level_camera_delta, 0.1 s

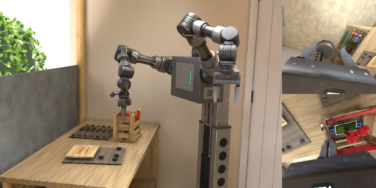R -100 452 2002, 0 100 1, 25 -1 97, 5. L 380 236 1418, 1 100 0, -100 1 7, 80. Base. Camera 618, 0 15 99, 100 -2 0

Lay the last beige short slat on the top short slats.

R500500500500500500511 L500500500500500500500
